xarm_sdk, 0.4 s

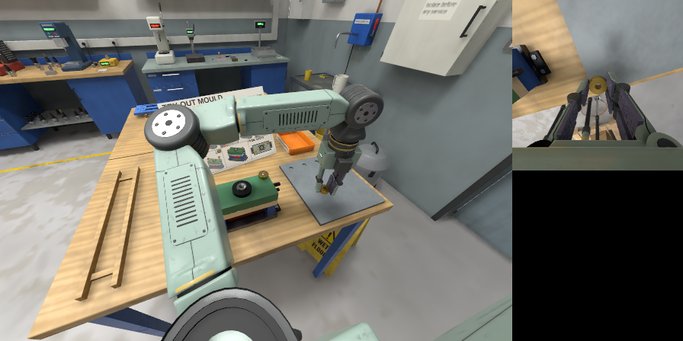R 493 -339 111, 0 -1 -100, -31 -95 1, 28. Base. Camera 234 -27 496, 69 -24 -68, -33 -94 0
arm.set_servo_cartesian([492.6, -339.0, 111.4, 179.4, -0.3, -18.3])
arm.set_gripper_position(195)
base.move(0.0, 0.0, 0.0)

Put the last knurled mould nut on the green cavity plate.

arm.set_servo_cartesian([499.2, -267.7, 177.3, 179.7, -0.1, 3.3])
arm.set_gripper_position(155)
base.move(-0.1, -0.2, 0.0)
